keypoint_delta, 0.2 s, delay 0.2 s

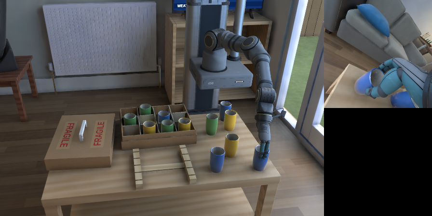R 389 724 928, 0 100 0, -24 1 -97, 47, tips 13 9 105, 18 68 105, 3 69 105. Base. Camera 1256, 0 49 87, 100 0 0

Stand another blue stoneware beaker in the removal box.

R488430504497500484502500514t501517498i500488499m500494499 B500500500
